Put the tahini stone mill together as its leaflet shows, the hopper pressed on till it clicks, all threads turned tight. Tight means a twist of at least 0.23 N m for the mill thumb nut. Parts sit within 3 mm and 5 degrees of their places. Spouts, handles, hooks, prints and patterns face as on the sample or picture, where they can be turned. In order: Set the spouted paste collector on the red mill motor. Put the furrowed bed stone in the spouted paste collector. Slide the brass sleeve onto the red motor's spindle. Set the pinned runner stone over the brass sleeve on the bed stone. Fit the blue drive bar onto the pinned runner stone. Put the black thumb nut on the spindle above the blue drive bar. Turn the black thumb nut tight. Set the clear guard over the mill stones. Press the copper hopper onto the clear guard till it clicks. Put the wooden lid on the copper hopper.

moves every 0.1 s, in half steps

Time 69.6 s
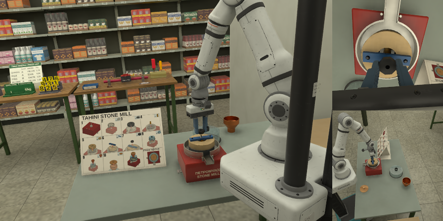C519 R531615506500600499406500467030e563475471

hold
hold
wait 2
R500502500
R500506500
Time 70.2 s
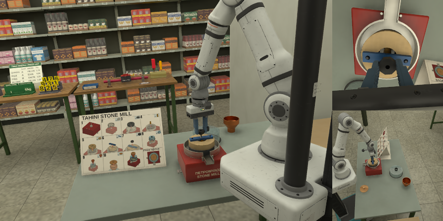C519 R531615506500600500406500467030e562476471

R500508500
R500508500
R500508500
R500508500
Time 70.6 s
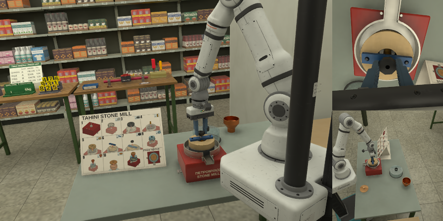C519 R531617506500600500406500467030e561476472

R500510500
R500510500
R500508500
R500508500
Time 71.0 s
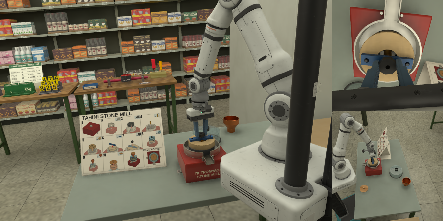C519 R531618506500600499406500467030e560477473

hold
hold
R498508500500544500500
R498508500500590500500
R498508500500612500500
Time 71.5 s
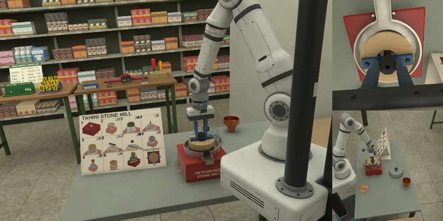C519 R531618506500600500400500497030e560477473

R498508500500612500500
R500506500500612500500
R500506500500614500500
R500506500500614500500
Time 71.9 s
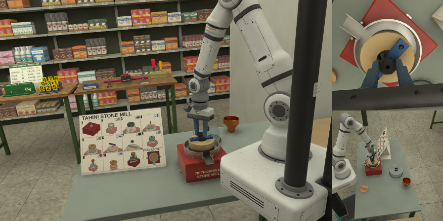C519 R531618506500600500421500562030e560477473

R500506500500614500500
R498506500498614500500
R500506500498614500500
R498506500500614500500
